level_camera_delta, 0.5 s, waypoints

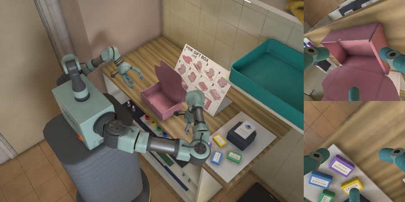R 163 1232 870, 0 100 1, 52 -1 85, 81, tips 0 -49 147, 42 24 146, -42 25 146. L -166 1226 1225, 56 75 -36, -47 64 61, 82, tips 0 49 146, 42 -24 146, -42 -25 147. Base. Camera 2191, -4 76 65, 100 5 0

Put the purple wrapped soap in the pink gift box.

R498499502500500500501t500500500i500500500m500500500 L498500502500500500499t500500500i500500500m500500500 B508454500
